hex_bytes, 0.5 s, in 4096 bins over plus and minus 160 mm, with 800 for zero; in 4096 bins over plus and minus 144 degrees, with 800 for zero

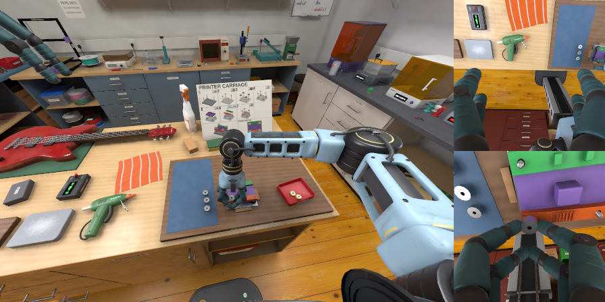R 18 493 245, 1 96 -28, 100 0 2, 15, tips 18 -15 130, 19 16 130, -19 5 127, -19 -7 128. L -372 94 282, 0 100 0, 98 0 17, 112, tips 19 66 131, 19 -66 131, -19 -66 131, -19 66 131. Base. Head -10 45. Camera 1445, 0 71 70, 100 0 0

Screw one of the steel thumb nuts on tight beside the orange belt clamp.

86A7507E59007FDB45FEA800800800800800800800800800800800800800800800800800800000800800800800800800800800800800800800800800800800800
